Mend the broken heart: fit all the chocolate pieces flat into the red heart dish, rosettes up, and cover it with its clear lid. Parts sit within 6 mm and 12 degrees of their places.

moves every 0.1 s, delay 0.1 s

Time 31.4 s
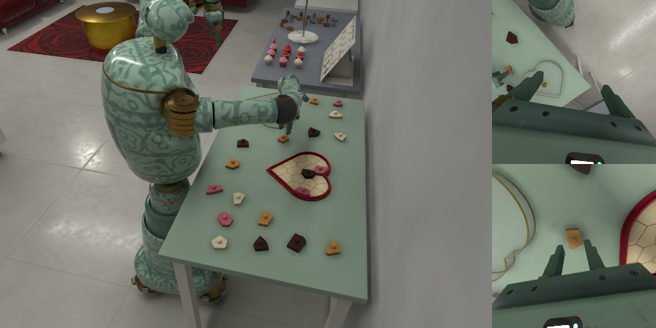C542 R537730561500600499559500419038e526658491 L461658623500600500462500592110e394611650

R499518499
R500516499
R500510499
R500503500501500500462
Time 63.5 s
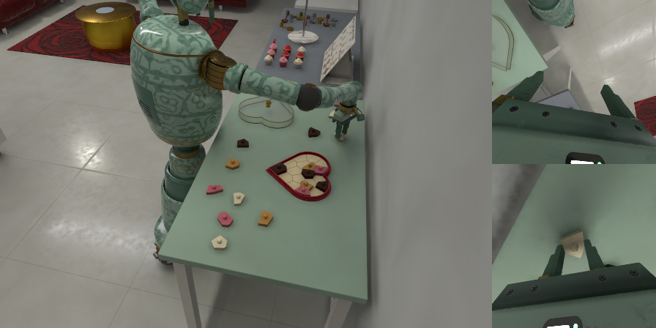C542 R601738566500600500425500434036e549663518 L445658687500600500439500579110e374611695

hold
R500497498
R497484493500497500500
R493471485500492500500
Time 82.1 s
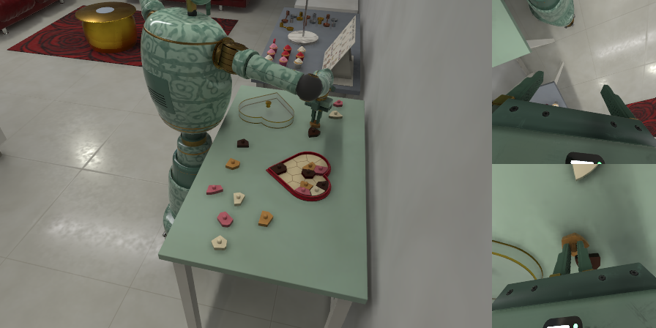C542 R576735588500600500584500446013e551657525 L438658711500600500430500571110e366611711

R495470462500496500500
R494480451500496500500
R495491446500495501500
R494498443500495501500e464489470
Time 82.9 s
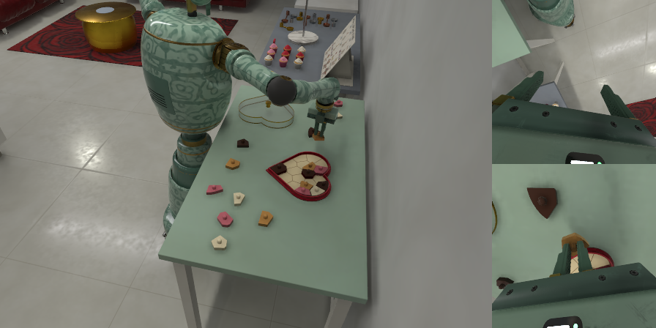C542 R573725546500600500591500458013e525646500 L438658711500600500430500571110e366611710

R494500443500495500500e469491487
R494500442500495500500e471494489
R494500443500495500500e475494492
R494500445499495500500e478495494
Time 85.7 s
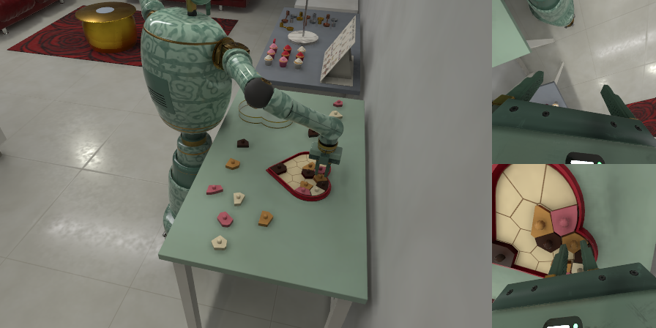C542 R570733498500600500596500471024e506643492 L438658711500600500430500571110e366611711

R507490522500507500513e504500501
R512496537500511500500e513505503
R516499548500514500500e521506506
R517500553500515500500e527507509
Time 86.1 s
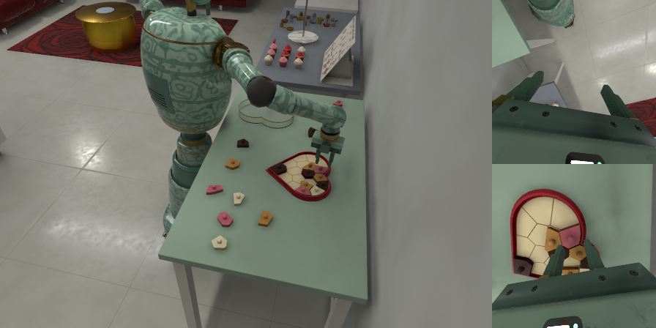C542 R573729510500600500591500459037e509643493 L438658711500600500430500571110e366611711

R517500555500516500500e529508511
R518499555500516500500e532509514
R518499555500516500500e534510517
R518500555500516500500e535511520
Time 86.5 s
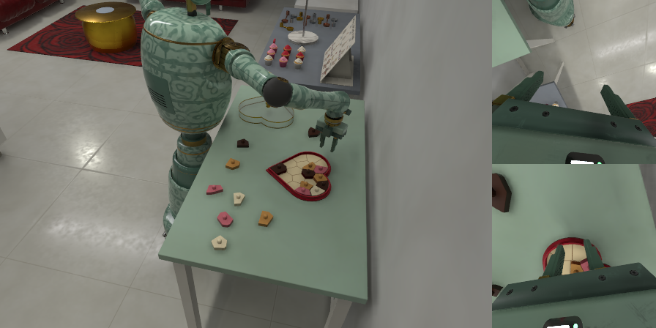C542 R580729531500600500581500441037e521646498 L438658711500600500430500571110e366611711

R518500555500516500500
R518500555500516500500
R518500555500516499500
R518500555500516499500
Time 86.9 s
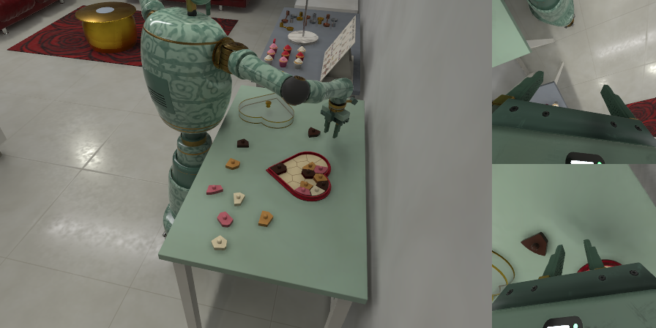C542 R588729558499600500562500421037e537650508 L438658711500600500430500571110e366611711

R517499554500516499500
R518499554500516499500
R518499555500516500500
R518500555500516500500
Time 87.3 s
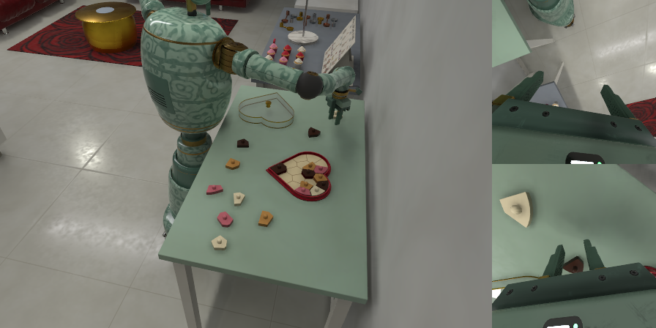C542 R595729582500600500541500409037e551655524 L438658711500600500430500571110e366611711

R518500555500516499500e522505549
R518499555500516498500
R519498555500516498500
R518499555500516499500
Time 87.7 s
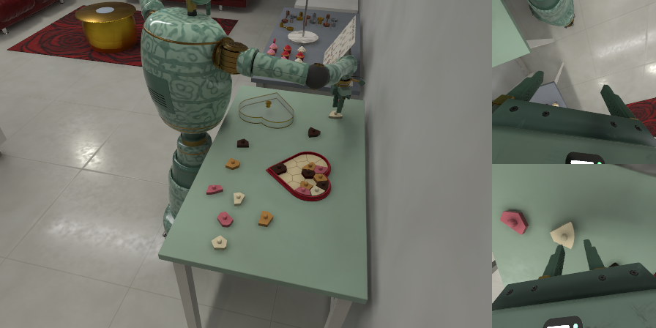C542 R603729606499600500517500402037e560658546 L438658711500600500430500571110e366611711

R517499553500516499500
R517499551501515499500
R514500541501512498500
R510502527500508498500
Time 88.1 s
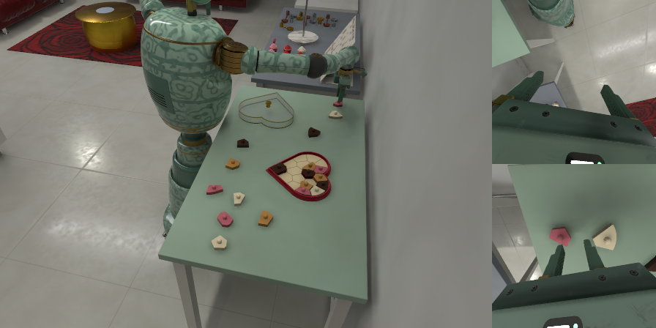C542 R609729629499600500494500400037e563660572 L438658711500600500430500571110e366611711

R506503514500504499500
hold
R501500500
hold
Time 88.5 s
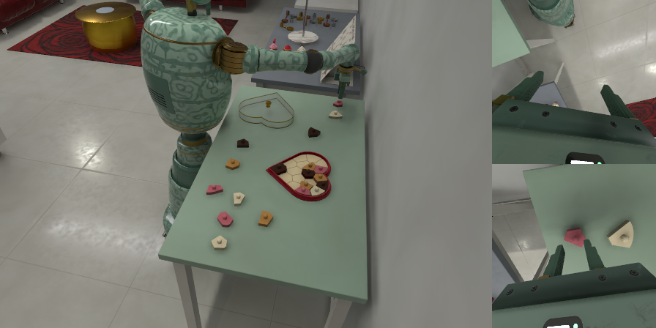C542 R611730635499600500489500401037e561662584 L438658711500600500430500571110e366611711

hold
R500508498
R501516497
R501518497
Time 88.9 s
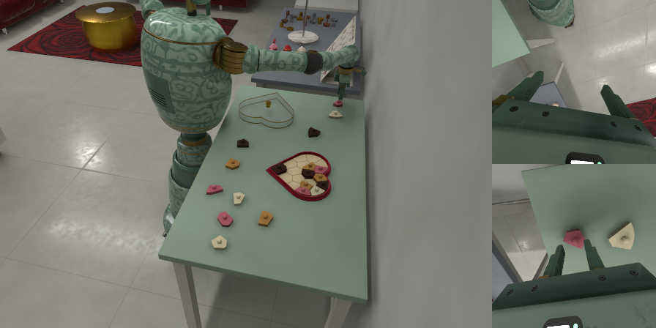C542 R611732634499600500489500401037e561663584 L438658711500600500430500571110e366611711

R500515499
R500509500
R500504500500500499463
hold
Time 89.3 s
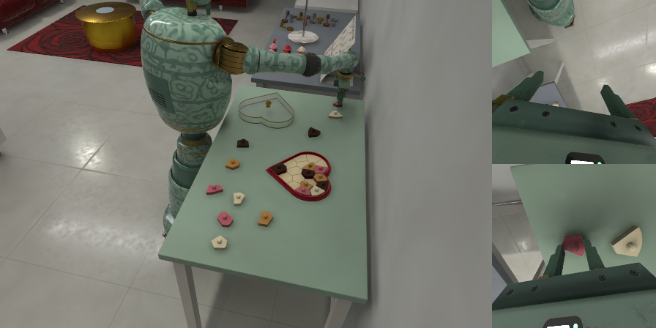C542 R611738634500600500489500401035e560666586 L438658711500600500430500571110e366611711

R499499499500500500500
hold
R500497499
R497484493500498500500
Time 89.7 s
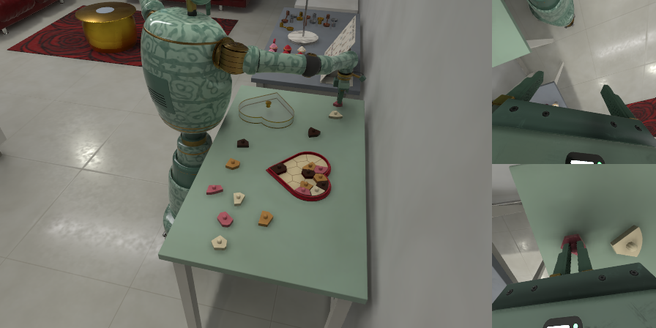C542 R611738634500600500489500401013e560666585 L438658711500600500430500571110e366611711

R493471484500494500500
R488469468500489501500
R482475455500484502500
R478486446500481502500
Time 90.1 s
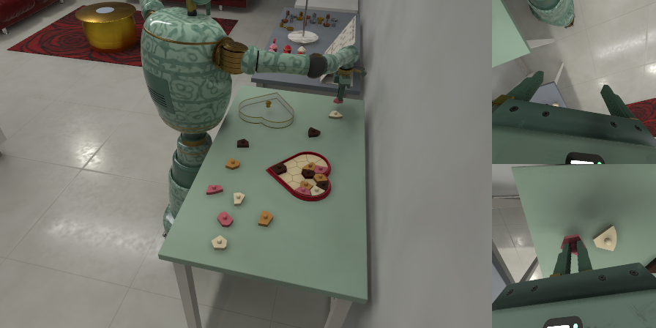C542 R608727624501600500501500400013e563660572 L438658711500600500430500571110e366611711

R477495443500479501500
R476500442500479501500
R476500442500479502500
R477500442500479502500
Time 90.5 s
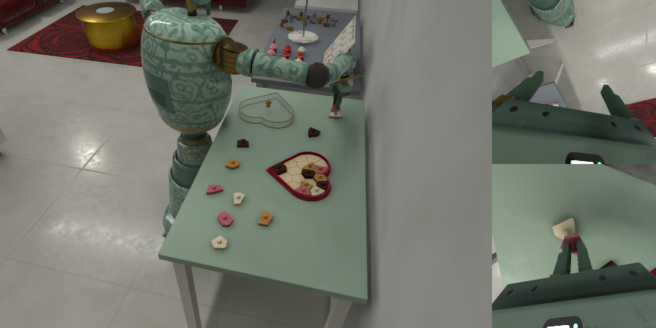C542 R599725600501600500531500405013e560656544 L438658711500600500430500571110e366611711

R477500442500479501500
R476500442500479501500
R476499443500479501500
R477500443499479501500
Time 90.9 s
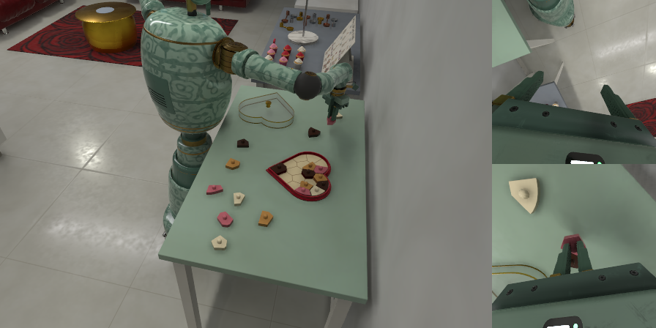C542 R590725576500600501558500419013e549653521 L438658711500600500430500571110e366611711

R477500442499479501500e461492461
R477499442500478501500e457494464
R477499443501479501500
R477500443500479501500
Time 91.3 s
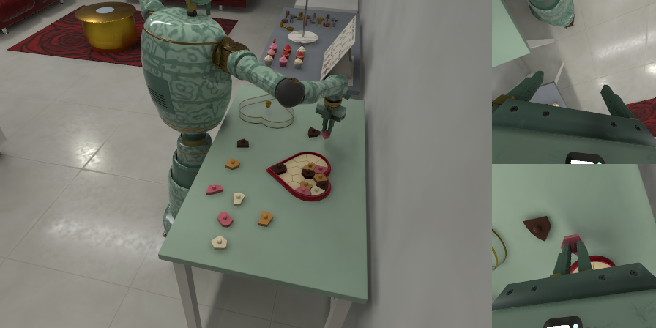C542 R581725551500600500581500442013e532650504 L438658711500600500430500571110e366611711

R478500443500479500500e458488478
R478500443500479500500e459490482
R478500443500480500500e460488486
R477500443500480500500e463489490
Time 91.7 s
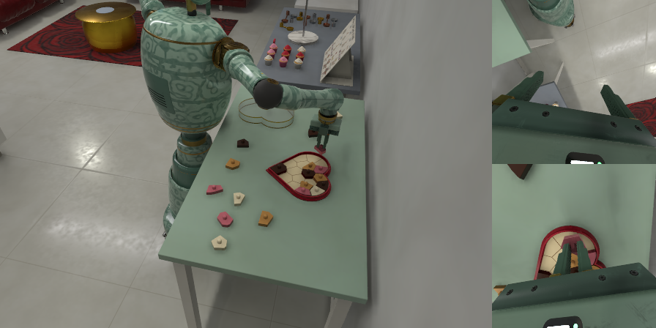C542 R572725526500600500595500469013e514645494 L438658711500600500430500571110e366611711

R478499444500479500500e465490492
R479499446500480500500e471491495
R481501451499482500500e477493497
R486507464499486500500e486499498
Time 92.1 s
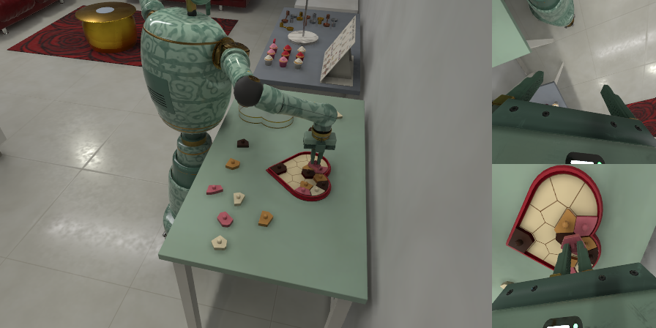C542 R563725502500600501600500499013e499641490 L438658711500600500430500571110e366611711

R491513478499491500500
R496511490
R499504497500499500500
hold
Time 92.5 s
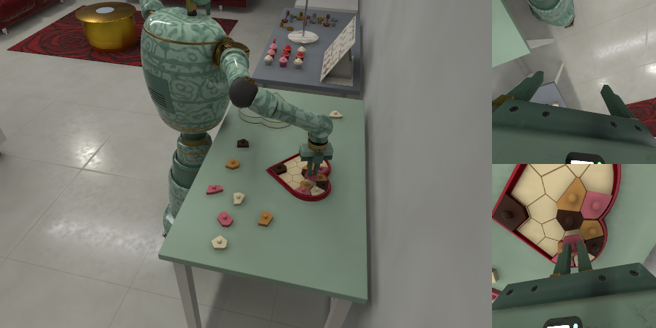C542 R560729494500600500600500510013e495642490 L438658711500600500430500571110e366611711

hold
R500503501500501500500
R500507501500502500500
R500510501
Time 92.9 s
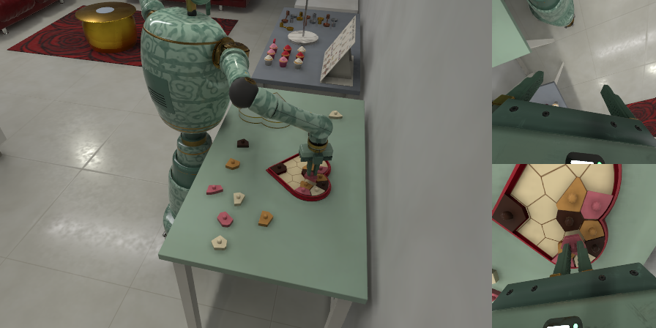C542 R560730494500600500600500509013e495642490 L438658711500600500430500571110e366611711

R500512500
R500512500
R500511500
R500507500
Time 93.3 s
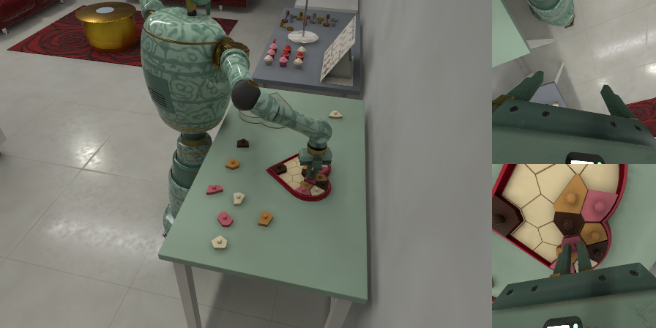C542 R560735494500600500600500508013e496644490 L438658711500600500430500571110e366611711

R500503500500500500511
R500501500
hold
hold
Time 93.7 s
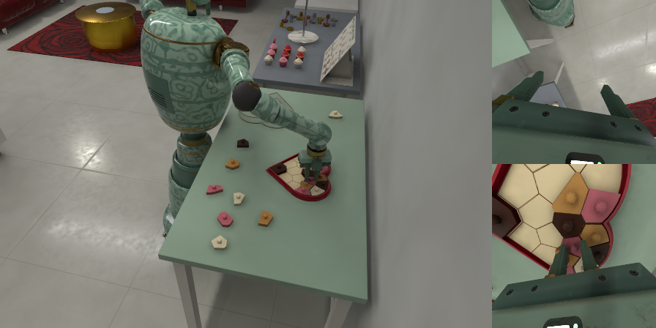C542 R560737494500600500600500508024e497645490 L438658711500600500430500571110e366611711

R500498500
R500489500
R501480501500501500500e494493500
R502481507500503500500
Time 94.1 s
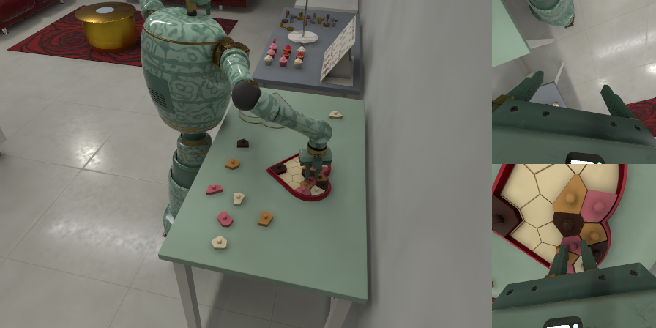C542 R560734494500600500600500508024e497644490 L438658711500600500430500571110e366611711

R505486515500506500514
R512493530500512501500
R518498543500517501500e522505503
R521500552500519500500e528509505
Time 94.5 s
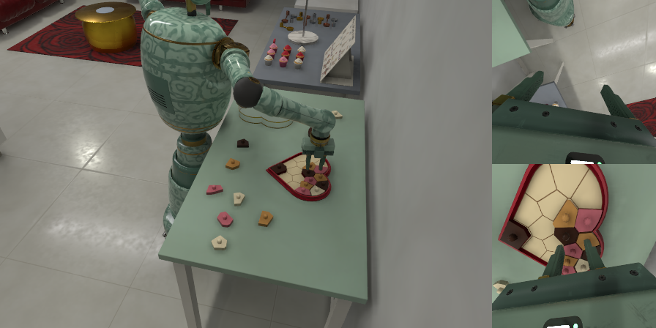C542 R564729504500600500600500495038e498642490 L438658711500600500430500571110e366611711

R522500555500520500500e532511507
R522500556500521500500e536512510
R522499557500522500500e538512513
R522500557500522500500e540511517
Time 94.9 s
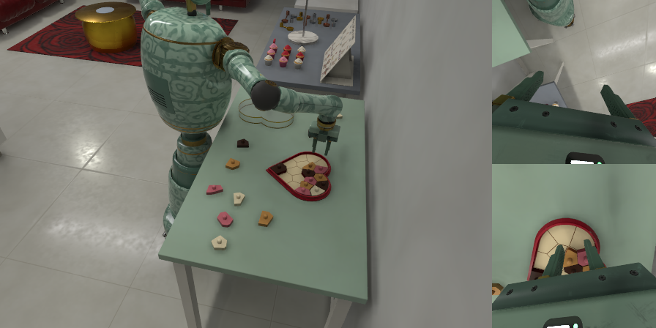C542 R573729527500600500594500465038e512646493 L438658711500600500430500571110e366611711

R522500556500522499500e540510520
R522500555500522499500e541510524
R522499555500521500500
R522500556500521500500
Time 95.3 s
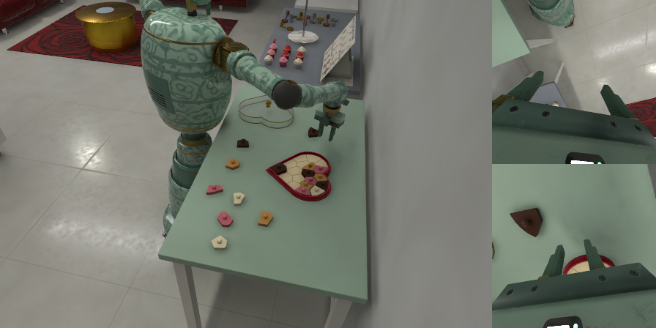C542 R582729552500600500577500436038e530651502 L438658711500600500430500571110e366611710

R522500556500522499500
R522499556500522499500
R522499556500521499500
R522499556500521499500
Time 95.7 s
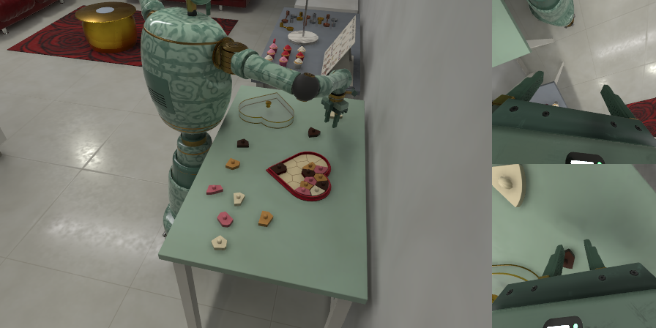C542 R591729577500600500553500415038e547653519 L438658711500600500430500571110e366611711

R522500555500521499500
R522499553500520499500e522502549
R520500548500519499500
R514501535500514499500
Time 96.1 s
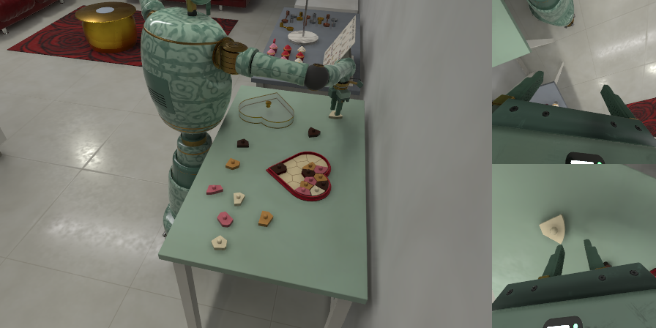C542 R600729600499600500525500403038e559655540 L438658711500600500430500571110e366611711

R508503521500508499500
R505502508501504499500
hold
R500500499
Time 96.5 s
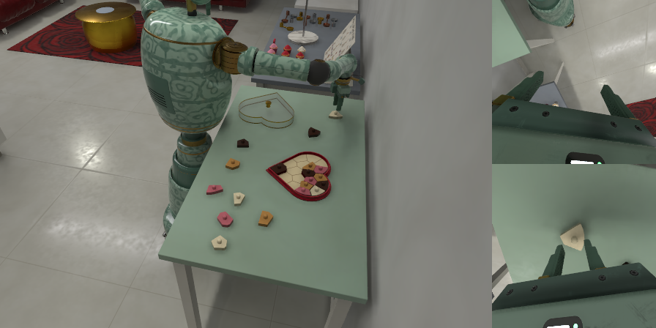C542 R603730609500600500513500401038e562657552 L438658711500600500430500571110e366611711

hold
R500501500
R500507499
R500514499
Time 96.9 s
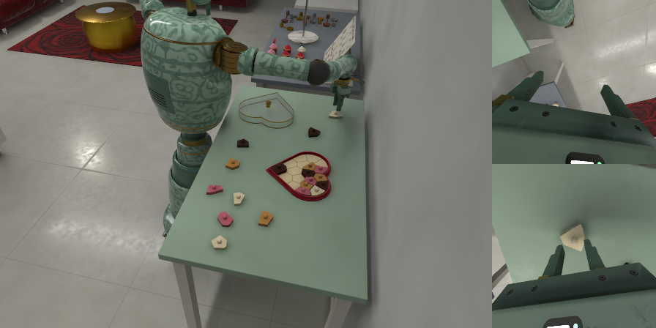C542 R603731609500600500513500401038e562657551 L438658711500600500430500571110e366611711

R500517500
R500516500
R499510500
R499504499500500500462
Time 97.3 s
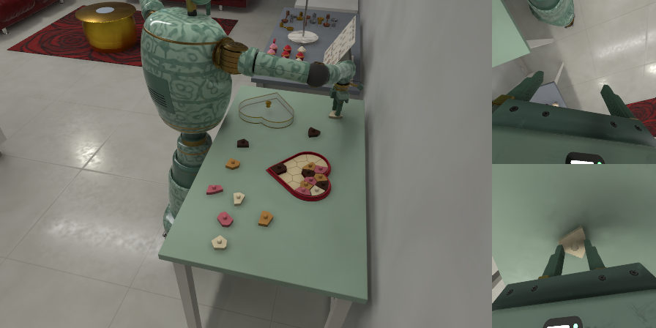C542 R603738609500600500513500401038e562660553 L438658711500600500430500571110e366611711

R500500499
hold
hold
R499497499
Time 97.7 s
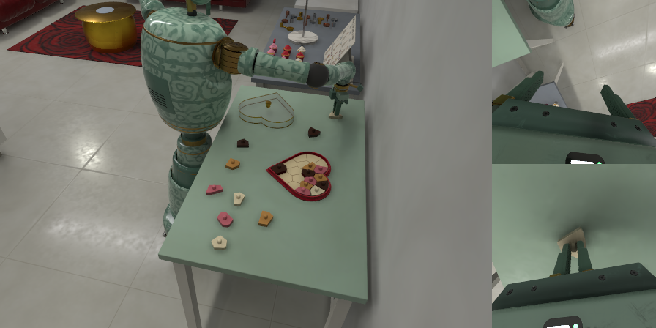C542 R603738609500600500513500401013e562660553 L438658711500600500430500571110e366611711

R497484493500496500500
R495471485500491500500
R489469470500482500500
R484475457500475501500
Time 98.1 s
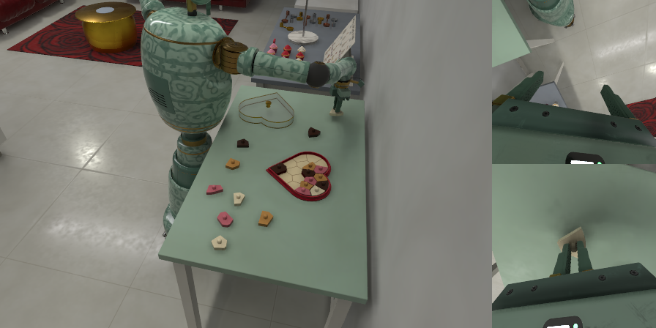C542 R602730604500600500523500403013e561657548 L438658711500600500430500571110e366611711

R481486448500470501500
R480495445500468501500
R480499444500467501500
R480500444500467501500
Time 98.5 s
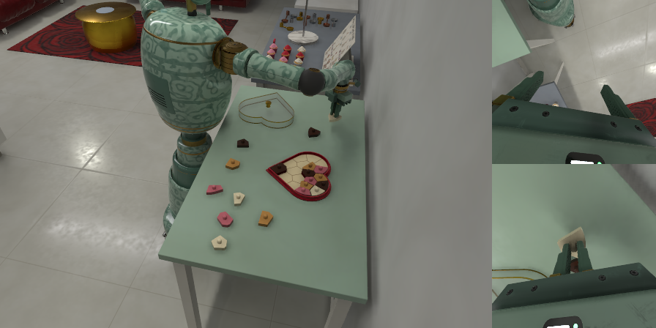C542 R594725582501600500563500422013e553653527 L438658711500600500430500571110e366611711

R480500444500467501500
R480500444500467501500
R480500444499467501500e463500466
R480500444500467501500
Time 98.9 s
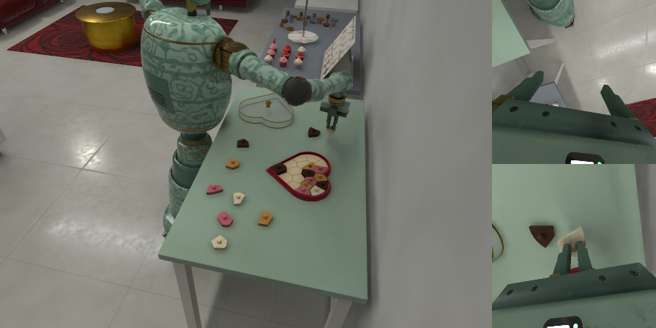C542 R586725558501600500592500461013e538652509 L438658711500600500430500571110e366611711

R480500444500467501500
R481500444500468500500
R482499447500469500500e464493482
R483501452500471500500e468494486
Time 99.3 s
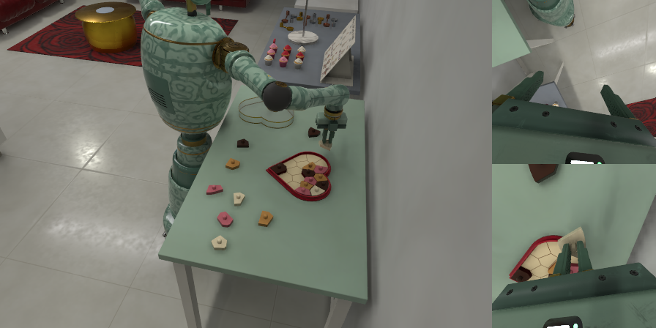C542 R579725533500600500600500509013e521650497 L438658711500600500430500571110e366611711

R487508465500479500500e479497492
R492514478499487500500
R497510490499494501500
R499503497
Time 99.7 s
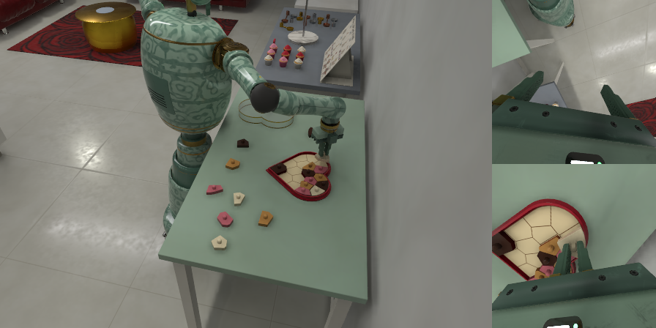C542 R574729520500600500593500536013e511648493 L438658711500600500430500571110e366611711

R499500500500500500500
hold
R500500500
R499504502
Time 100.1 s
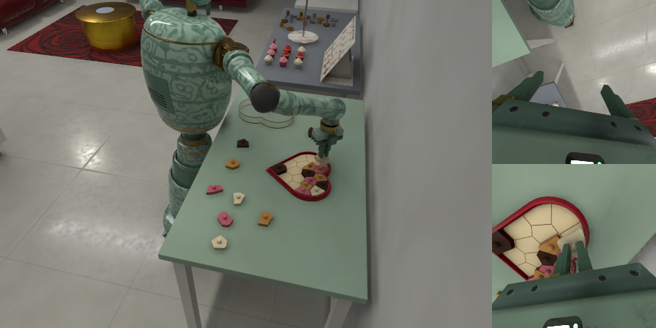C542 R574729520500600500593500536013e511648493 L438658711500600500430500571110e366611711

R498508503
R499510502
R500512500
R501512498
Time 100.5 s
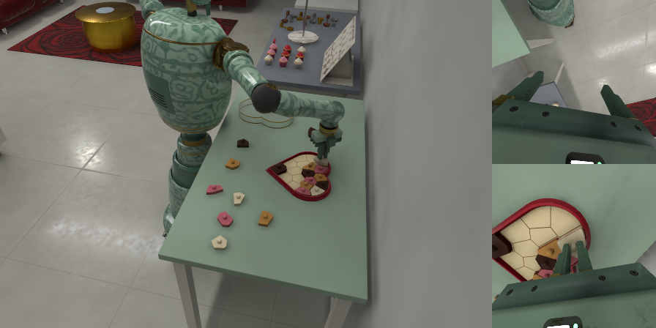C542 R574733521500600500593500536013e512649494 L438658711500600500430500571110e366611711

R502510496
R502507497
R500504499500500500511
hold
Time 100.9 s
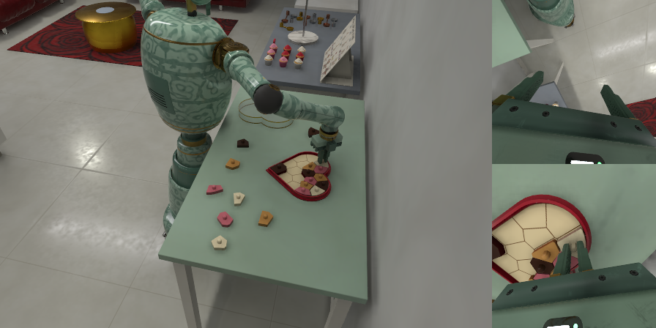C542 R574737520500600500593500536014e514650494 L438658711500600500430500571110e366611711

hold
hold
R500497500
R500489500
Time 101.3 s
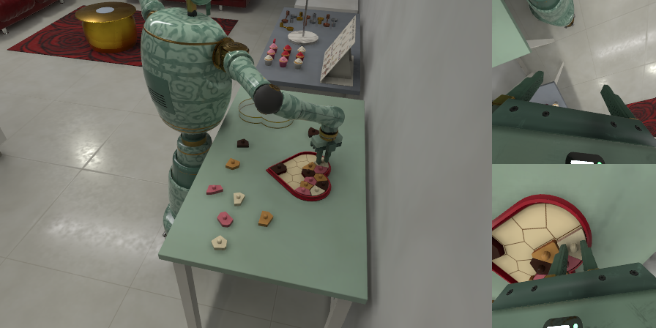C542 R574737520500600500593500536024e514650494 L438658711500600500430500571110e366611711

R500481501e492497497
R500480507500503500500
R500485516500508500513
R499493531500515500500
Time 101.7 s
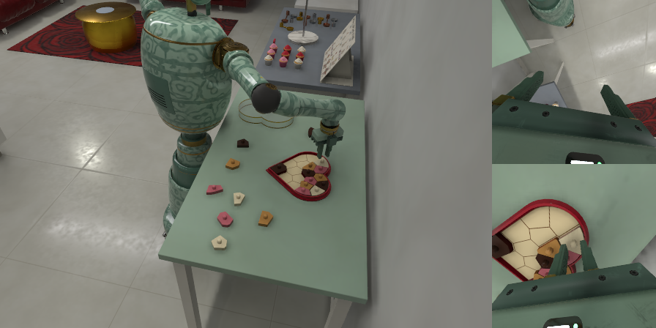C542 R574730522500600500595500533024e512649494 L438658711500600500430500571110e366611711

R499498544500521500500
R499500552500525500500e523510510
R499500555500527500500
R499499556500528500500
